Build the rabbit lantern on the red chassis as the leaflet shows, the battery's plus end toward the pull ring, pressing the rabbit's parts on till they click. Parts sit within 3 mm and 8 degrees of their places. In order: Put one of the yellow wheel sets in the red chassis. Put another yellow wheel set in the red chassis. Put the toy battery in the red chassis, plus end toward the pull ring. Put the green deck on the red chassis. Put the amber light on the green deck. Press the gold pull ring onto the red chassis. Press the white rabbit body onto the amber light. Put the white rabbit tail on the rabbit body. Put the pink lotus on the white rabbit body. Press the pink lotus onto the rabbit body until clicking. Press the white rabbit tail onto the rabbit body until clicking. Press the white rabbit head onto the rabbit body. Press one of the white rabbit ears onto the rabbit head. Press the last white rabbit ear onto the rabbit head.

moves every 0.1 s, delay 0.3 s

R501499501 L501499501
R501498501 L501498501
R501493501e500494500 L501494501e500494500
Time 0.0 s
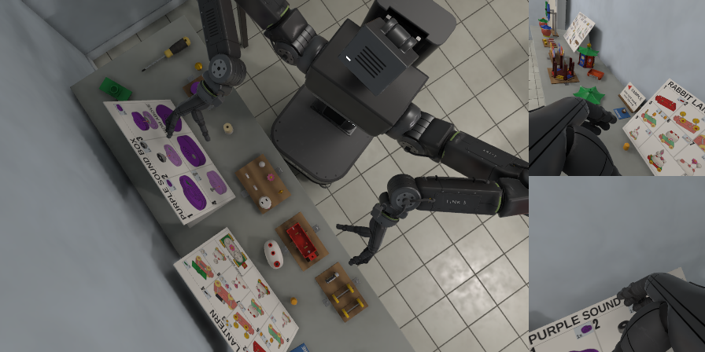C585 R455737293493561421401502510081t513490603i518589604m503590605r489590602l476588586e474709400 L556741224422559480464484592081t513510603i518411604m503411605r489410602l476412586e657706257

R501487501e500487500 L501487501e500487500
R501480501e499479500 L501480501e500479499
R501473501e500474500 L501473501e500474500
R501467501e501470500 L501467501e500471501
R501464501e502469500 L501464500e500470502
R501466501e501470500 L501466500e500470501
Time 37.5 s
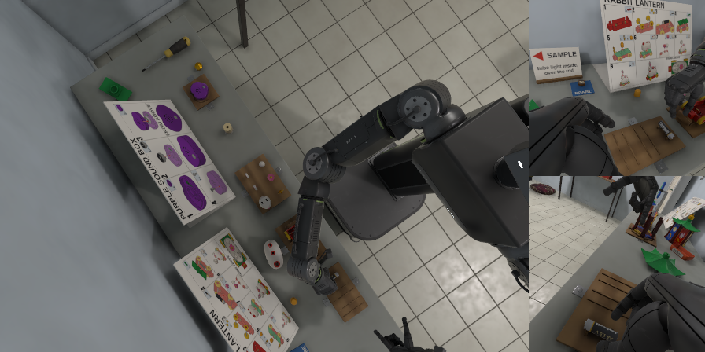C585 R559808189525596514553499415016t513519604i513559605m505536562r492534556l482533550e547756273 L602786155480568570587480545056t513507604i512414605m505464562r492466555l482467550e693716155

hold
hold
hold
hold
hold
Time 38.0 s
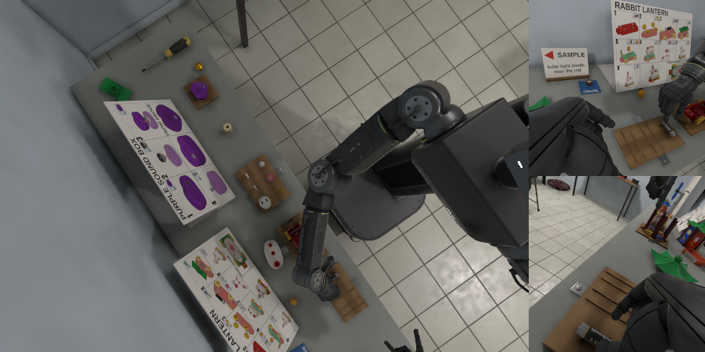C585 R560812186522597515557500418016t513519604i513559605m505536562r492534556l482533550e549755269 L606783150480566573588479543056t513507604i512414605m505464562r492466555l482467550e693710153

hold
R500499503 L501498503
L501498504
hold
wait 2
R501508502
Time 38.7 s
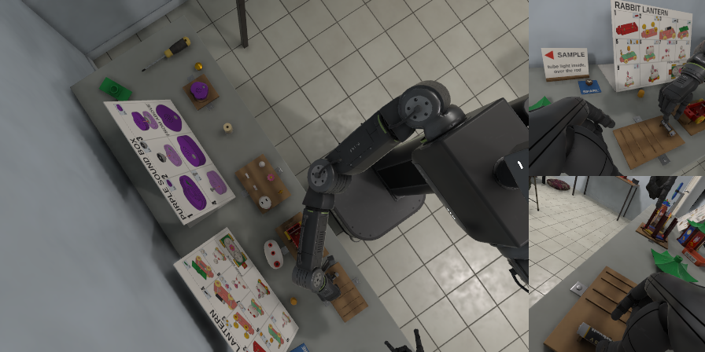C585 R560812187522597515557500418016t513519604i513559605m505536562r492534556l482533550e549756269 L606783151480566573588479543056t513507604i512414605m505464562r492466555l482467550e692709153

R502516503500501500500
R504521504
R504520505
R504514504
hold
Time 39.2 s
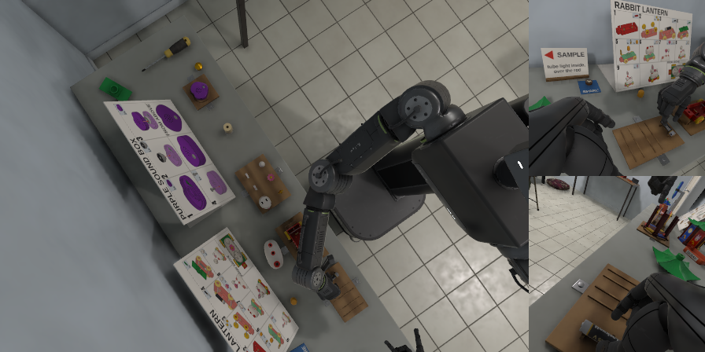C585 R561816187522596515556500417016t513519604i513559605m505536562r492534556l482533550e550757269 L606783151480566573588479543056t513507604i512414605m505464562r492466555l482467550e692709153

hold
hold
hold
Rt500504500i500498500
Rt500506500i500496500
hold
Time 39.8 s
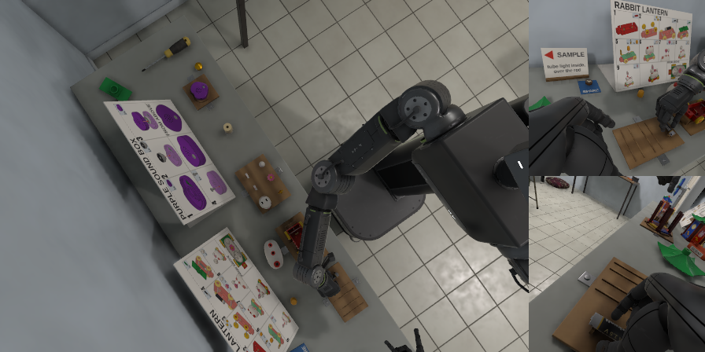C585 R561819188522596515556500417016t513519604i513559605m505536562r492534556l482533550e552758269 L606783151480566573588479543056t513507604i512414605m505464562r492466555l482467550e692709153

Rt500505500i500496500
Rt500504500i500496500
Rt500504500i500496500
Rt500504500i500495500
Rt500501500i500495500
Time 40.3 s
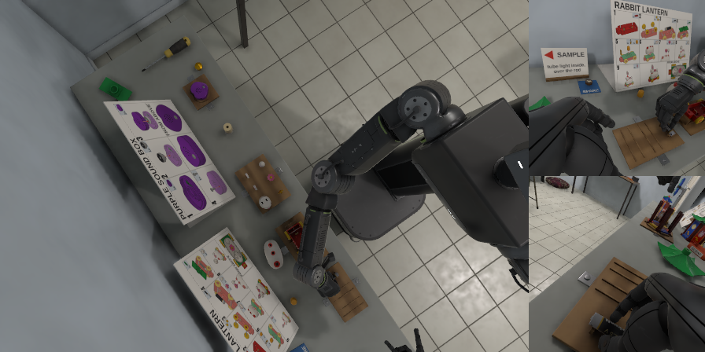C585 R561819188522596515556500417006t513526605i513554605m505536562r492534556l482533550e552758269 L606783151480566573588479543056t513507604i512414605m505464562r492466555l482467550e692709153

Rt500504499i500497499
Rt501510497i502492497m500500499r500500498l500500498
Rt501515494i502487494m500500497l501500498
Ri502486495r500500497
Rt501515495i502486495m500500497l501500498
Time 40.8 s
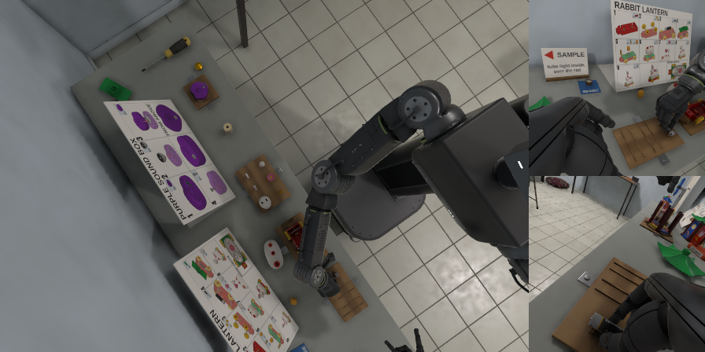C585 R561819188522596515556500417002t513529605i514551605m505536562r492534555l482533549e552758269 L606783151480566573588479543056t513507604i512414605m505464562r492466555l482467550e692709153

Rm500500497r500500498
Rr500500498l500500498
Rm500500497r500500498l500500498
hold
Rm500500498r500500498l500500498
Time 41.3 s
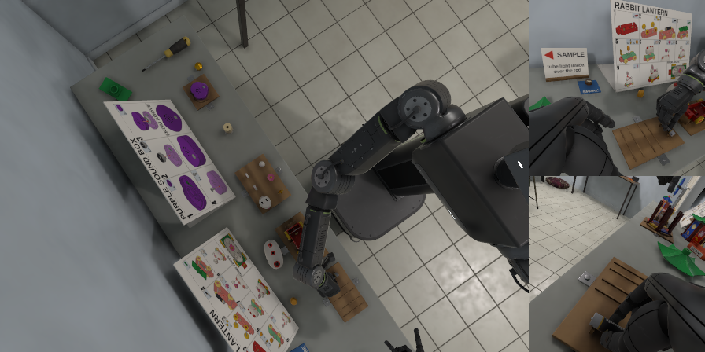C585 R561819188522596515556500417002t512529604i513551605m505537557r492534552l483533547e552758269 L606783151480566573588479543056t513507604i512414605m505464562r492466555l482467550e692709153

Rm500500498r500500498
R500494502 L498499507501500499500t500494500i500506500
R500485502 L491499516502500496500t500488500i500511500
R498478504500502500500m500501499r500501499l500501499 L483499528504500492500t500488500i500512500
R496478507500506500500 L474499540506500488500t500489500i500511500
R493482511500511500500 L470499542506500487500t500489500i500511500
R491487513500517500500 L472499537505500488500t500494500i501506500
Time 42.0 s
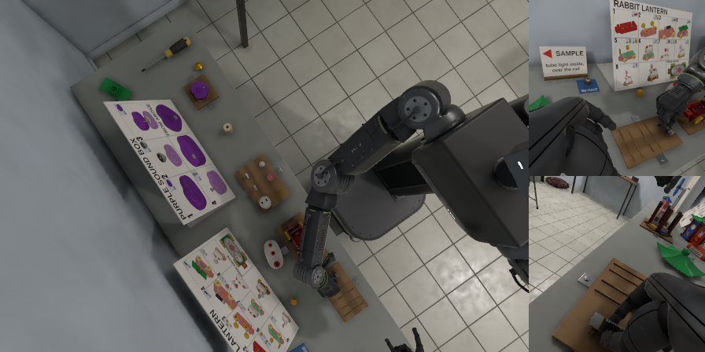C585 R561817188522597515556500417002t512530604i513551605m506537554r492533549l482533544e550758270 L604783153481565574587476543043t513499605i512423605m505464562r492466555l482467550e693714154

R489490515500521500500t502514495r499501499l500501499 L480499526t500500499i500501500
R488492517500523499500 L489499515501499495500t500498500i500502500
R488493518500524499500 Lt500496500i500506500
R488495518499524499500 Lt500499500i500502500
R487495518499524500500e495505533 L501499502500500500500t500496500i500504500
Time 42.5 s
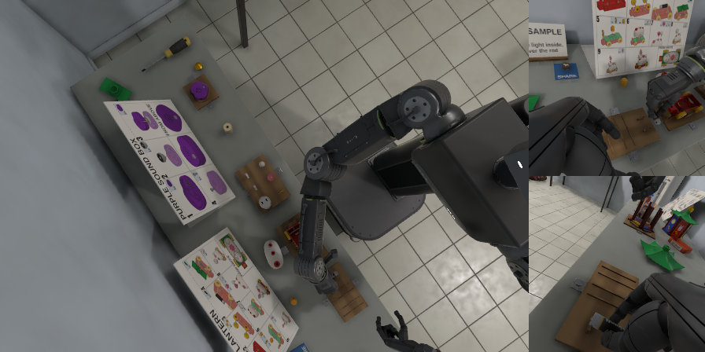C585 R558811192523597510538501408002t512529604i513551605m506538553r492535548l482534543e546760282 L595783167491561578583461540028t513489604i513433605m505464562r492466555l482467550e689727155

R487496519500524500500 Lt500499500i500498500
R486497519500524500500 Lt500499500
R486497520500524500500
R486497520500524500500
R486497521500524500500
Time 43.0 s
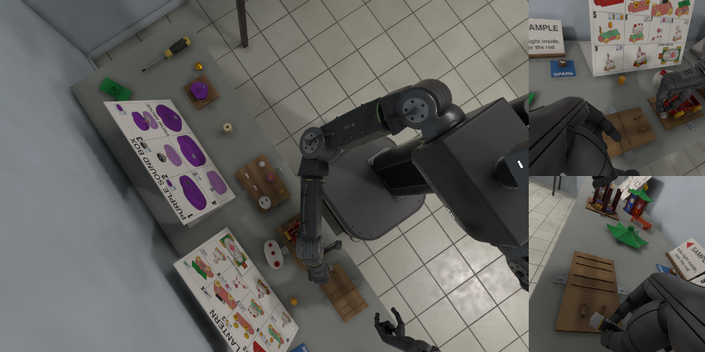C585 R553809198526597502505500400002t513529604i513551605m506538553r491535547l482535543e544763296 L594783168492561578582459541023t513485604i513437605m505464562r492466555l482467550e689727155

R486498520500524500500 L500499501
R486499520500524500500
R486499520500525500500
R487500520500525500500
R487500519500524500500
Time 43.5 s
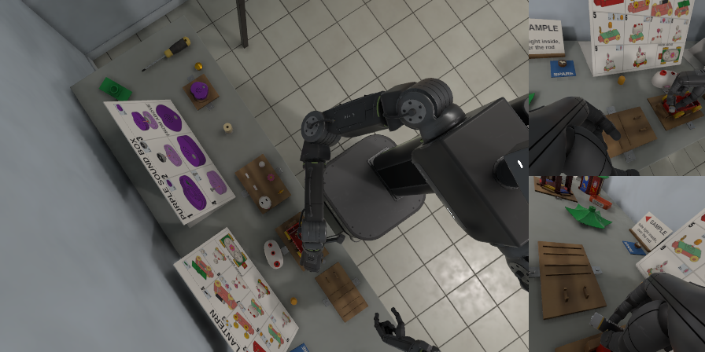C585 R547808206525597493472500404002t513529604i513551605m506538553r491535547l482535543e547766307 L594783168492561578582459541024t513485604i513435605m505464562r492466555l482467550e689727155

R487501518500524500500
R488501518500524500500
R488502518500524501500
R489503517500524501500
R490504515500523501500
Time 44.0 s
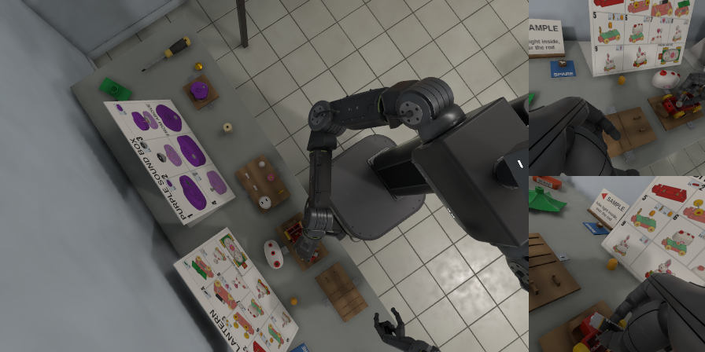C585 R541808213522596485441501419002t513529604i513551605m506538553r491535547l482535543e554770314 L594783168492561578582459541024t513485604i513435605m505464562r492466555l482467550e689727155

R492508513500519500500
R494513510500513500500
R496513507
hold
R499504503
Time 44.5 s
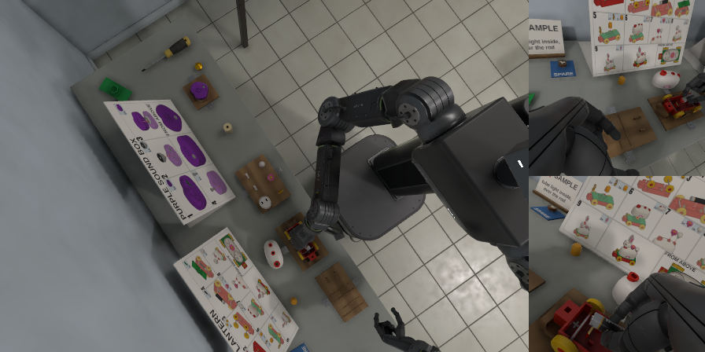C585 R536810219516596479419500441002t513529604i513551605m506538553r491535547l482535543e561774317 L594783168492561578582459541024t513485604i513435605m505464562r492466555l482467550e689727155

hold
hold
hold
hold
hold
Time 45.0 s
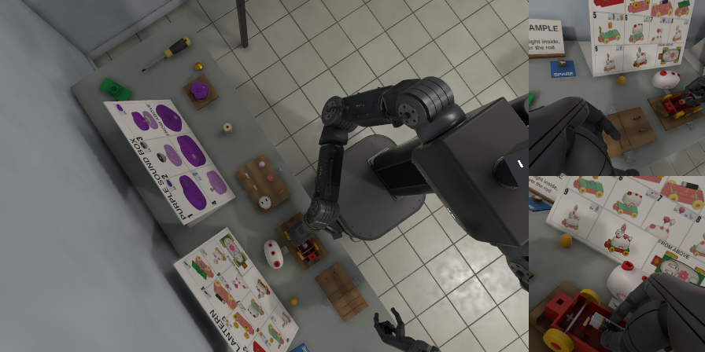C585 R536813220515596478417500444002t513529604i513551605m506538553r491535547l482535543e562774317 L594783168492561578582459541024t513485604i513435605m505464562r492466555l482467550e689727155

L500500501
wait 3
R501500500500502500500
R501501500500503500500
R501504501
R500506501
R500508501
R500508501
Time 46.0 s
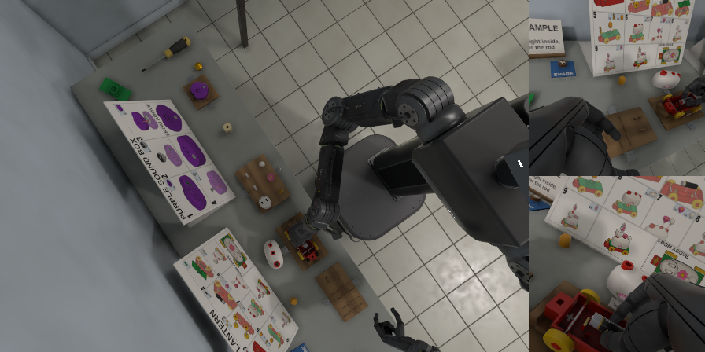C585 R536813220514597478416500446002t513529604i513551605m506538553r491535547l482535543e563775317 L594783168492561578582459541024t513485604i513435605m505464562r492466555l482467550e689728155

R501506501
R501503501
hold
hold
hold
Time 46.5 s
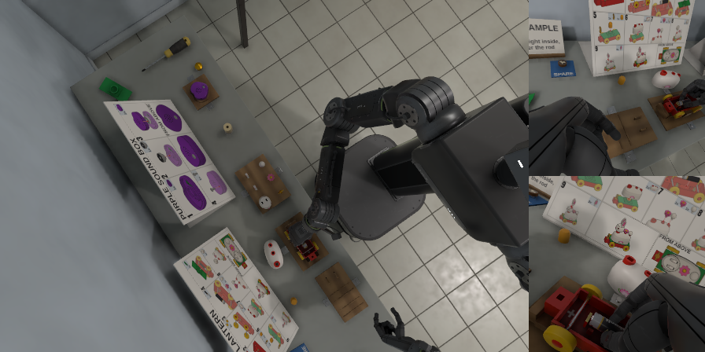C585 R536816220514597478415500447002t513529604i513550605m506538553r491535547l482535543e564775317 L594783168492561578582459541024t513485604i513435605m505464562r492466555l482467550e689728155

hold
R500500501
hold
R500500501
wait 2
Rt501508498i501493498
Rt500501500i500500501
Rt500499500i500501500
Rt500498500i500502500
hold
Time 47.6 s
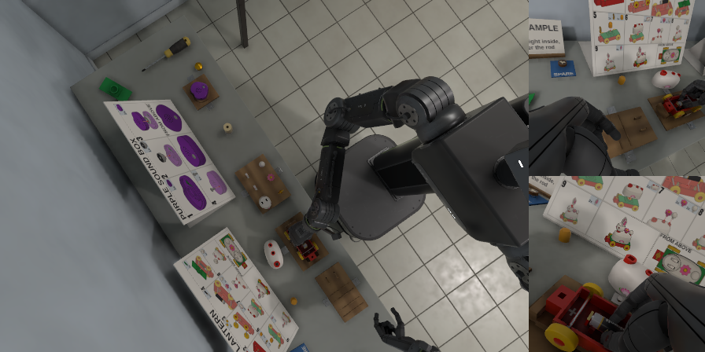C585 R536816220514596478415500447003t512529605i513551606m506538553r491535547l482535543e564775317 L594783168492561578582459541024t513485604i513435605m505464562r492466555l482467550e689728155

Rt500498500
hold
Rt500498500
Rt500497500i499502499
hold
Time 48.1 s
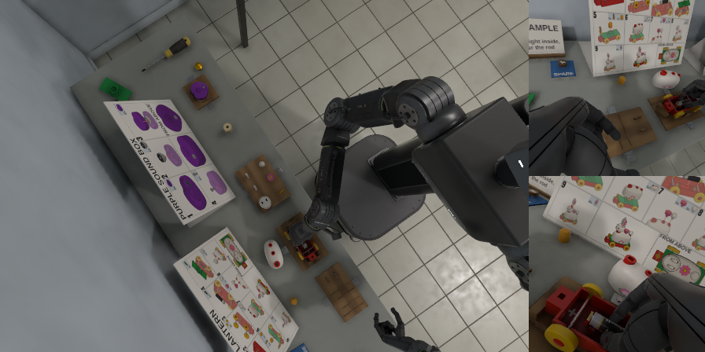C585 R536816220514596478415500447004t513528604i513552605m506538553r491535547l482535543e564775317 L594783168492561578582459541024t513485604i513435605m505464562r492466555l482467550e689728155

R500499501
R500495501t500497500i499503500
R500491501t500498501m500499509r500499508l501498507
R500488501t500505499i500497500m500499508r500499507e495498501
R501489501t501512497i502490498m500500504r500500503l500499503e495498501
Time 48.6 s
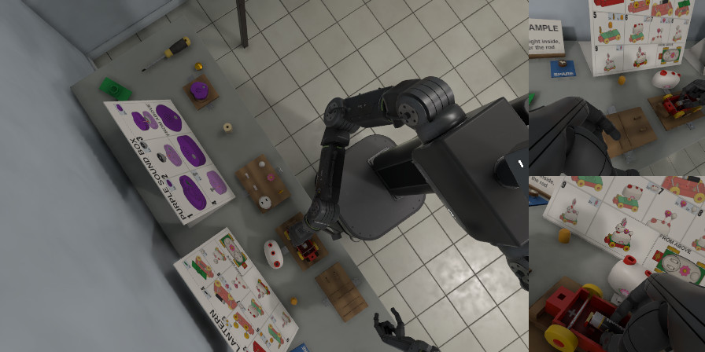C585 R536816219514597478415500447005t513528604i513552604m506538553r491535547l482535543e564775317 L594783168492561578582459541024t513485604i513435605m505464562r492466555l482467550e689728155

Rt501514495i502487496m500500497r500500498l500500498e496498500
R500496501t500494501i500503501m499500502r500500502l500500501
Rm500500502r500500502
Rm500501503r500500502l500500503
Ri499503501m500500502r500500501
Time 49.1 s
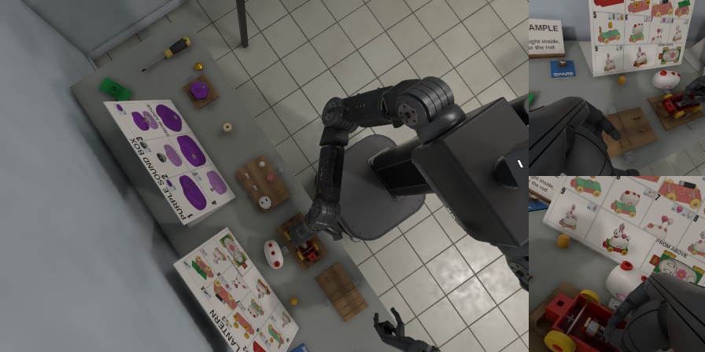C585 R536812219514596478415500447000t513535602i514546603m506536558r491534552l482533547e562774317 L594783168492561578582459541024t513485604i513435605m505464562r492466555l482467550e689728155

R500498502t500496500i499504500
R496492507500498500500t500491500i499509500r500500501
R490485513500496500500t500486500i500514500
R482476522500493500500t500483500i500517500
R476468528500490500500t500482500i500517500
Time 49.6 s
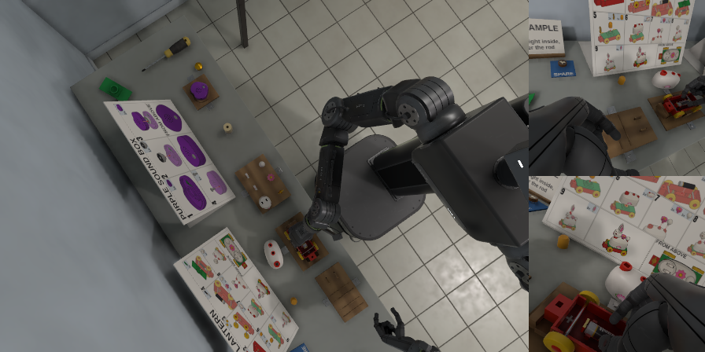C585 R535811220515597478416500446014t513521604i513558605m505537563r491534555l482533550e562774317 L594783168492561578582459541024t513485604i513435605m505464562r492466555l482467550e689728155

R472461534500487501500
R470458536500485501500t500493500
R469456537500484500500
R468456537501483500500
R468455537501483500500
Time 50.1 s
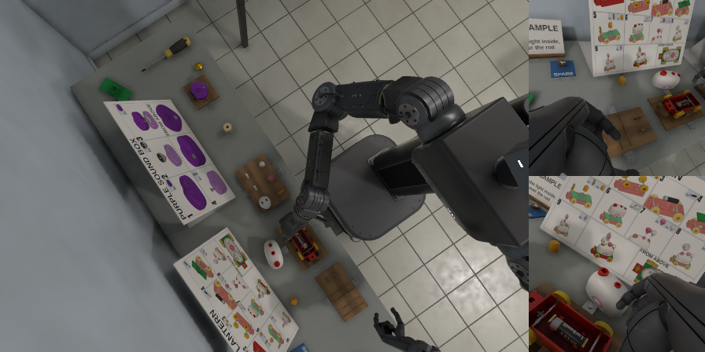C585 R525798232517597481425500433043t513501604i513577605m505537563r491534555l482533550e551765329 L594783168492561578582459541024t513485604i513435605m505464562r492466555l482467550e689728155

R468455537500483500500
R470457536500485500500
R472460534500487500500
R477467527500490500500
R483475520500492500500
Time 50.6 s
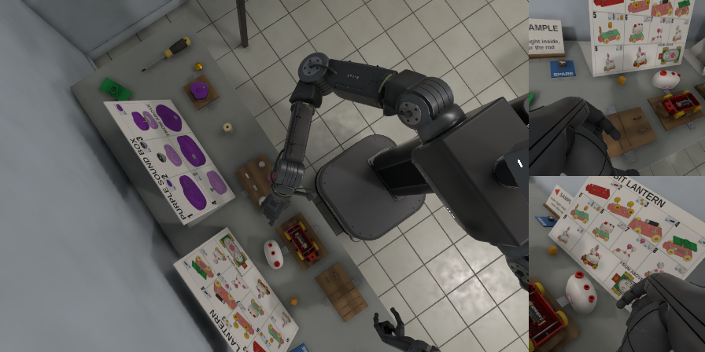C585 R513782245520597486441500419044t513501604i513577605m505537563r491534555l482533550e541748342 L594783168492561578582459541024t513485604i513435605m505464562r492466555l482467550e689728155

R490485512
hold
hold
hold
hold
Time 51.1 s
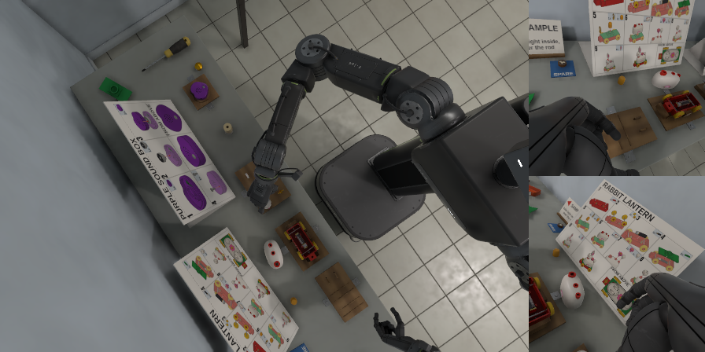C585 R506773253521597488450500414044t513501604i513577605m505537563r491534555l482533550e538739347 L594783168492561578582459541024t513485604i513435605m505464562r492466555l482467550e689728155

hold
B500497500
B501490500
B502483500
B503476500
B504470500
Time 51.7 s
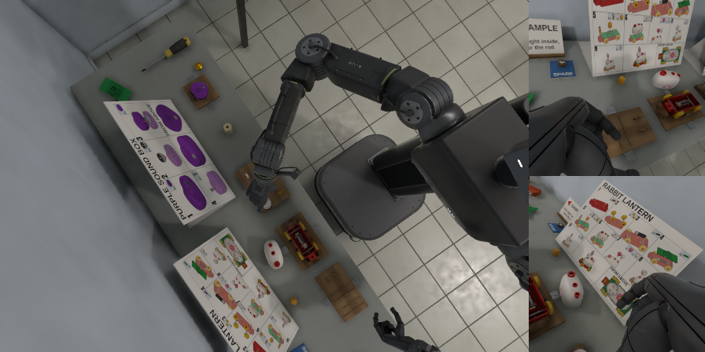C585 R506772254521597488450500414044t513501604i513577605m505537563r491534555l482533550e537739348 L593783169491561579582460540024t513485604i513435605m505464562r492466555l482467550e688728156

B505463500
B505458500
B505452500
B506447500
B507442500
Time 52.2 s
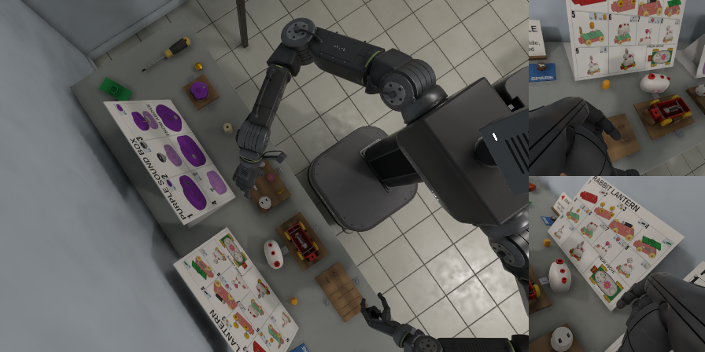C585 R492773269521597488450500414044t513501604i513577605m505537563r491534555l482533550e525739361 L580783184492561579582459540024t513485604i513435605m505464562r492466555l482467550e676728170

B508438500
B508435500
B508432500
B508430500
B508429500
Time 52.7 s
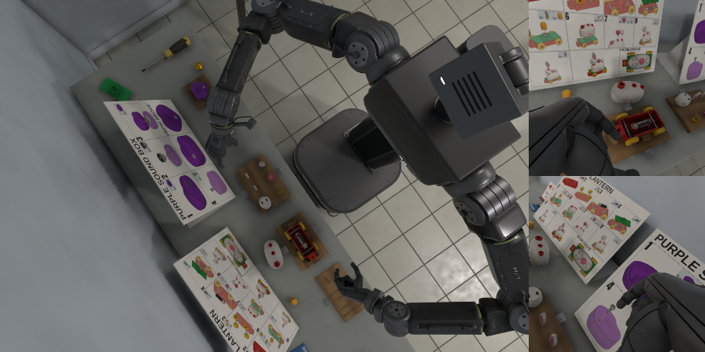C585 R472773291521597488450500414044t513501604i513577605m505537563r491534555l482533550e504739385 L560783207492561578582459541024t513485604i513435605m505464562r492466555l482467550e655728193

B509428500
B509428500
B509429500
B508430500
B508432500
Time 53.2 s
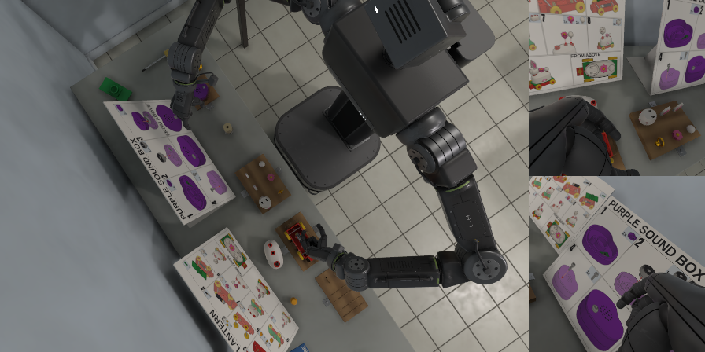C585 R447773321521597488450500414044t513501604i513577605m505537563r491534555l482533550e478739414 L534783236492561578582459541024t513485604i513435605m505464562r492466555l482467550e629728223

B508434500
B508438500
B507442500
B506446500
B505451500
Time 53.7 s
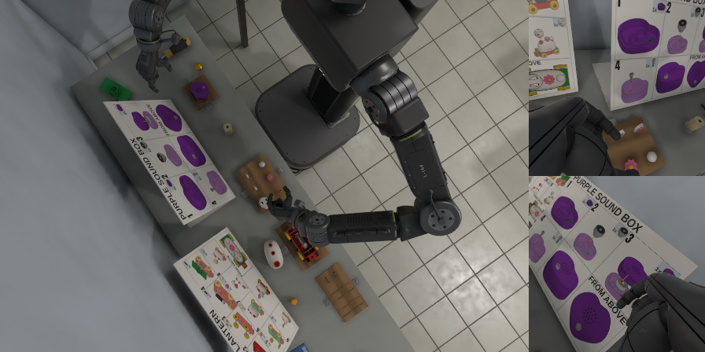C585 R420773350521597488450500414044t513501604i513577605m505537563r491534555l482533550e454739442 L508783266492562578582459541024t513485604i513435605m505464562r492466555l482467550e605728250

B505457500
B505463500
R502499499 B504469500
B503475500
B502482500
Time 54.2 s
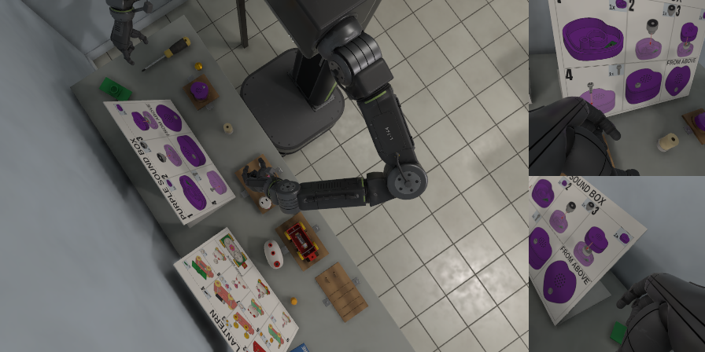C585 R406773367521597488450500414044t513501604i513577605m505537563r491534555l482533550e437739461 L493783283492562578582459541024t513485604i513435605m505464562r492466555l482467550e588728269

B501490500
hold
hold
hold
hold
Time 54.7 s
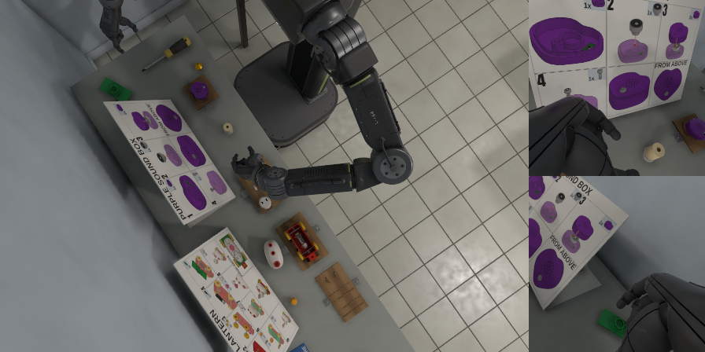C585 R400773374521597488450500414044t513501604i513577605m505537563r491534555l482533550e432739467 L488783289492562578582459541024t513485604i513435605m505464562r492466555l482467550e583728275

hold
hold
hold
hold
R494508496
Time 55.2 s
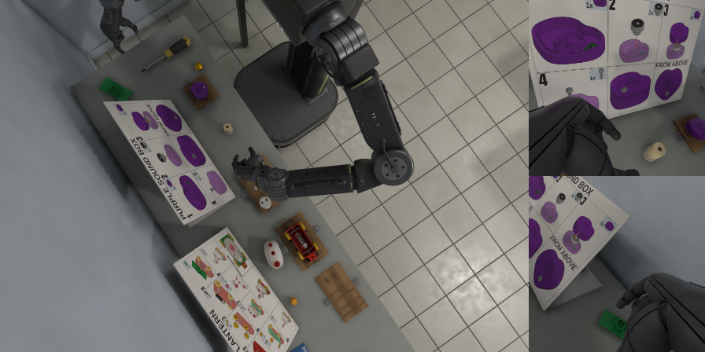C585 R400773373521597488450500414044t513501604i513577605m505537563r491534555l482533550e432739467 L488783288492562578582459541024t513485604i513435605m505464562r492466555l482467550e583728275

R486517491
R475529484
R467538478
R461544474
R459548473
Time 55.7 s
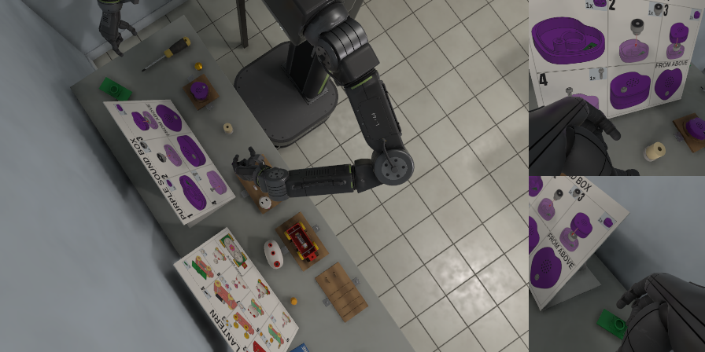C585 R396777371521597488450500414044t513501604i513577605m505537563r491534555l482533550e431742463 L488783288492562578582459541024t513485604i513435605m505464562r492466555l482467550e583728275

R458549472
R458550473
R459548473500500502500
R463546475
R474540481500500502500
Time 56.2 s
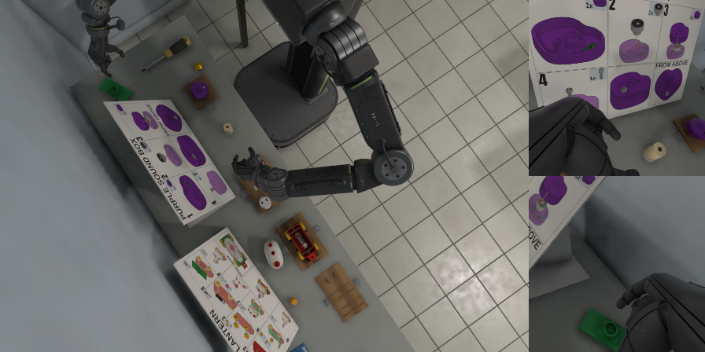C585 R380796360522597488450501413044t513501604i513577605m505537563r491534555l482533550e428751443 L488783288492562578582459541024t513485604i513435605m505464562r492466555l482467550e583728275

R486532487
R494521494
R498510498
hold
hold
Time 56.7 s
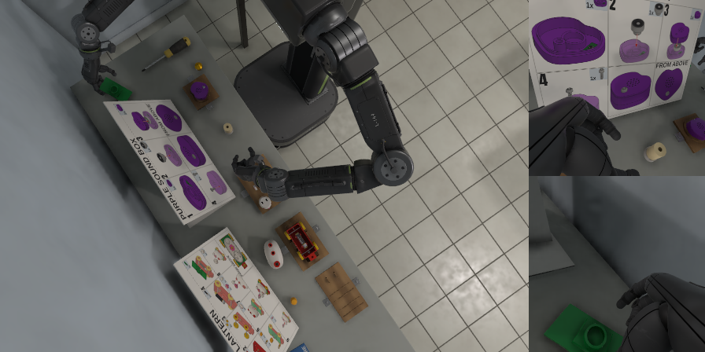C585 R370812352522597488451500413044t513501604i513577605m505537563r491534555l482533550e427752423 L488783288492561578582459541024t513485604i513435605m505464562r492466555l482467550e583727275

hold
hold
R502505500
R503512500
R505517499
R505520499
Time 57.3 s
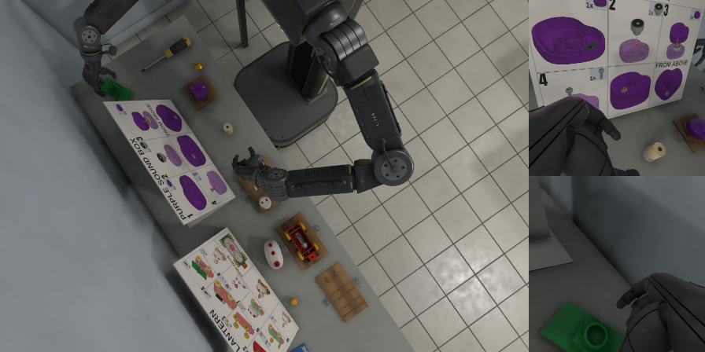C585 R369813352521597488450500413044t513501604i513577605m505537563r491534555l482533550e427752422 L488783288492561578582459541024t513485604i513435605m505464562r492466555l482467550e583727275

R505519499
R505516499
R504510500
hold
R501501501
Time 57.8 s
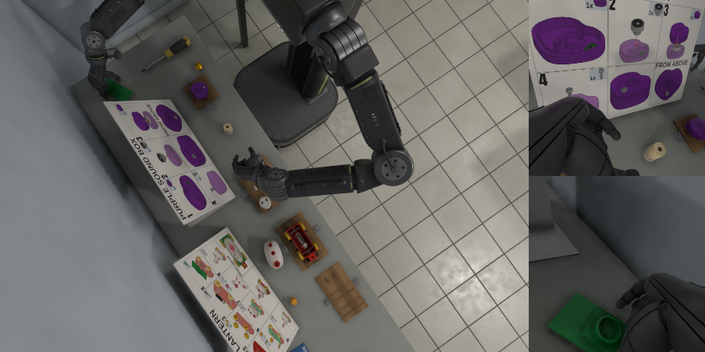C585 R371820351521597488450500413044t513501604i513577605m505537563r491534555l482533550e429754417 L488783288492561578582459541024t513485604i513435605m505464562r492466555l482467550e583727275

hold
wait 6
Rt500505500i500495500
hold
R501498501t500505500i500495500
Rt500504500i500495500
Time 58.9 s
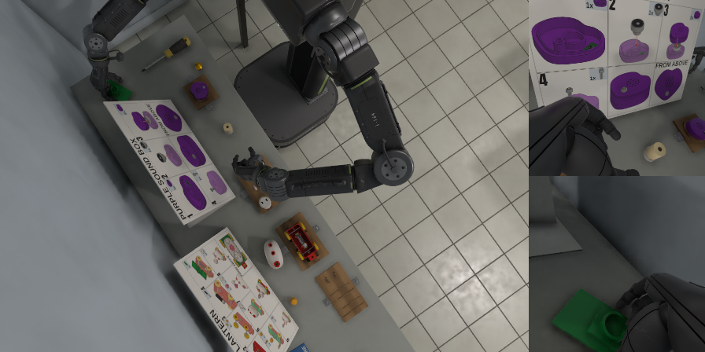C585 R371822351521597488450500413043t513501604i513577605m505537563r491534555l482533550e429754417 L488783288492561578582459541024t513485604i513435605m505464562r492466555l482467550e583727275

Rt500504500i500495500
Rt500504500i500495500
Rt500504500i500495500
hold
Rt501512499i501488499m500500498r500500498l501500499
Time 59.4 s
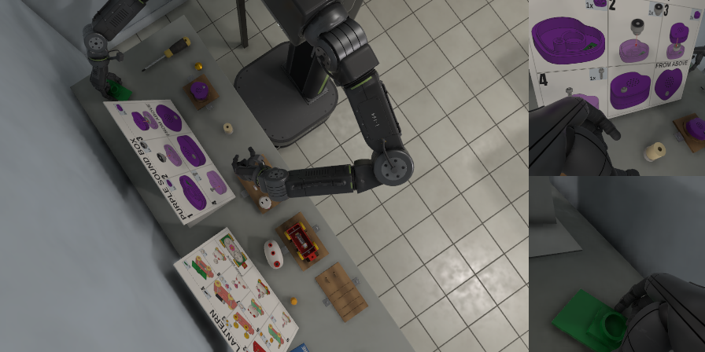C585 R371822351521597488450500413031t513508604i512568605m505537563r491534555l482533550e429754417 L488783288492561578582459541024t513485604i513435605m505464562r492466555l482467550e583727275

Rt501521497i502480496m500500497l501500498
Rt501523496i502478495r500500497
Rt502525496i503476495m500500497l501500498
Rm500500497r500500498l500500498
Rr500500498
Rm500500497r500500498l500500498
hold
R501498501t502524495m500500498r500500498l500501498
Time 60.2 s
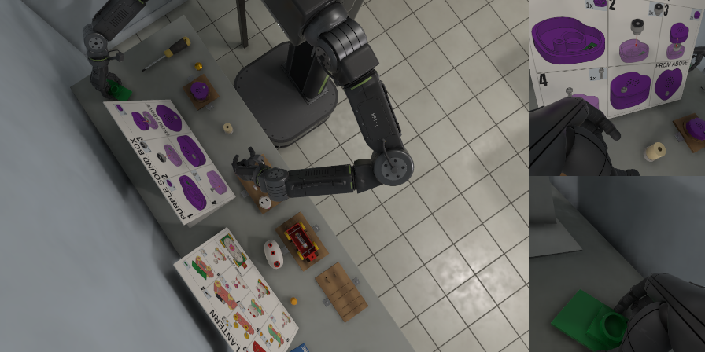C585 R371822351521597488450500413029t513510605i514567605m505537558r492534552l482533547e429754417 L488783288492561578582459541024t513485604i513435605m505464562r492466555l482467550e583727275

R501490501m500500498r500500498
R502481502
R505473503m500501498r500501498l500501498
R511470506500502500500
R523471510500507500500
R535473515500512500500
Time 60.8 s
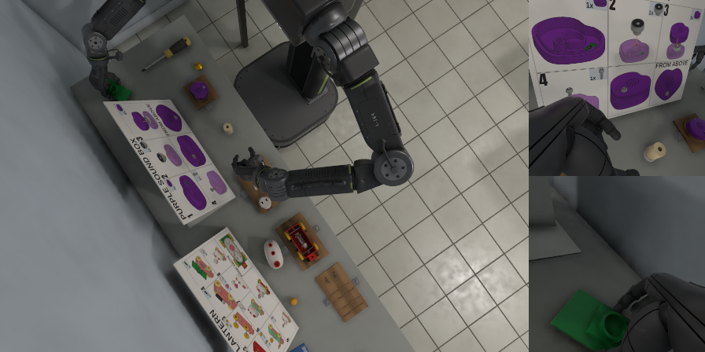C585 R371818351521597488450500413029t513510604i514567606m505537554r492534549l482534544e429754421 L488783288492561578582459541024t513485604i513435605m505464562r492466555l482467550e583727275

R548476519499516500500
R556477522499518499500i501476494r500501500e520505561
R560478523499519499500
R561479523499519499500
R559480522499518499500
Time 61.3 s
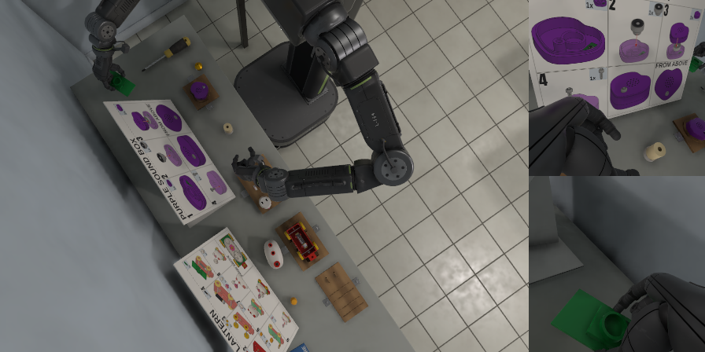C585 R383807356518597486439500421029t513510604i514567606m505538553r492535547l482535543e434757443 L488783288492561579582459540024t513485604i513435605m505464562r492466555l482467550e583728275

R555482521499517499500
R544485518499513500500
R533488514499510500500
R520493509500506500500
hold
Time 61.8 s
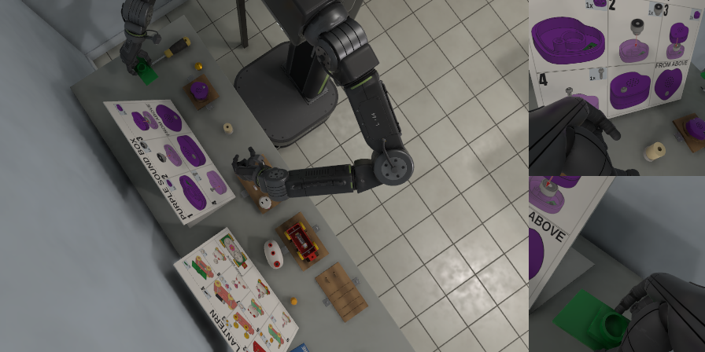C585 R406799364514597481421499439029t513510604i512567605m505538553r492535547l482535543e444759460 L488783288492561578582459540024t513485604i513435605m505464562r492466555l482467550e583728275

hold
hold
hold
hold
hold
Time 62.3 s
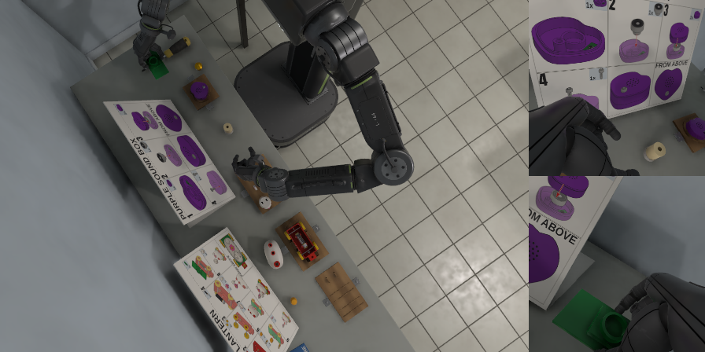C585 R412797367512597480417499445029t513510604i512567605m505538553r492535547l482535543e447759462 L488783288492561578582459541024t513485604i513435605m505464562r492466555l482467550e583728275

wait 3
R501500501 B500502500
Rt500524496 B499506500
R501500500 B497513500
B495520500
B494528500
B492534500
B491540500
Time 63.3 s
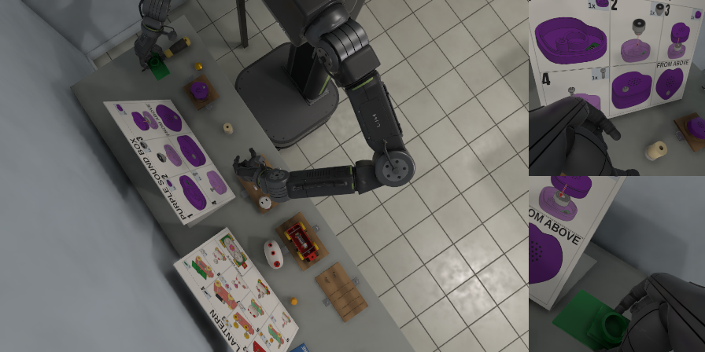C585 R415798365513597479417499445030t512510605i512566605m505538553r492535547l482535543e451759459 L490783286492562578582459541024t513485604i513435605m505464562r492466555l482467550e587728272

B490545500
B489551500
B487556500
B487560500
B486563500
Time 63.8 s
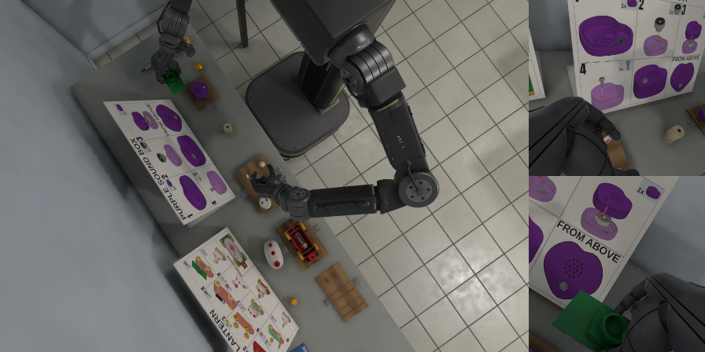C585 R431797350513597480417499444030t512510605i512566605m505538553r492535547l482535543e468759443 L506783271492562578582459541024t513485604i513435605m505464562r492466555l482467550e603728256

B485565500
B485567500
B485569501
B484570501
B484569500
